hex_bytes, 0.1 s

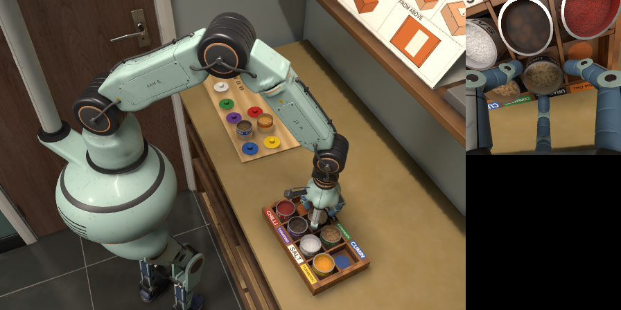R 193 1021 671, -1 100 0, 35 1 94, 59, tips 0 -38 146, 33 18 146, -32 19 146. Base. Camera 1090, -3 75 66, 100 4 0

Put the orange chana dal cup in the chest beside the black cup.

87189A7AE8008007B5916800800800800800800800800800800800800
